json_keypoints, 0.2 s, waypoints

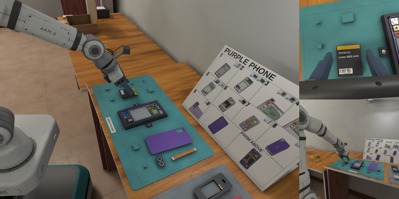R 513 174 47, 52 17 -84, 30 -95 0, 62. Base. Camera 529 -441 513, 9 75 -66, 100 -7 6
{"arm": {"points": [450.2, 154.6, 147.7, 500.8, 213.8, 47.5, 525.6, 135.2, 47.5]}, "base": [0.0, 0.0, 0.000]}

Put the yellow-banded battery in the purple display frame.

{"arm": {"points": [450.2, 155.0, 143.3, 500.4, 214.4, 43.0, 525.2, 135.8, 42.8]}, "base": [-0.1, 0.0, 0.000]}
